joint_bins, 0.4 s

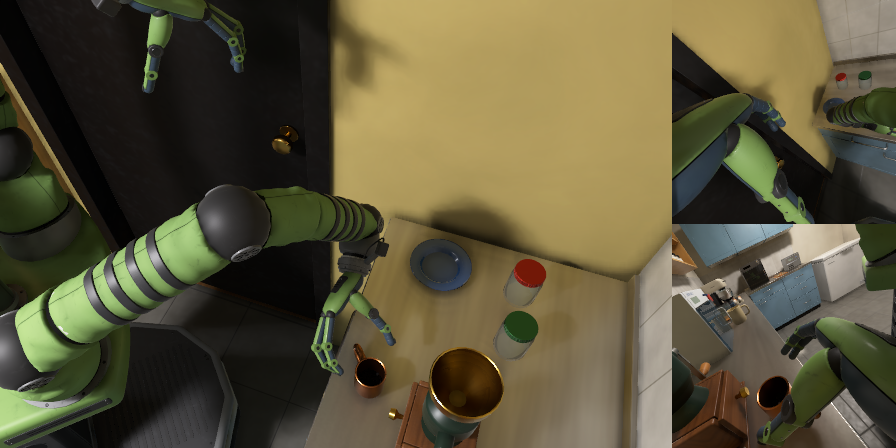R joints -3 55 -3 86 126 -103 44, 575 -398 92, 4 -82 -57, -99 -10 7, 104, tips 15 -18 143, 23 100 144, 6 100 144. L joints -53 13 5 84 -43 80 58, 438 -51 534, 0 0 -100, -100 0 0, 118, tips 15 27 141, 23 -110 144, 6 -110 144. Torso joints 514. Camera 346 -755 1049, 26 55 -80, 91 -43 0

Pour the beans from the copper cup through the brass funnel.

135 138 125 123 123 137 128 200 128 132 129 128 123 129 128 122 128 128 128 128 128 128 128 128 255 128 128 128 128 128 128 128 128 128 128
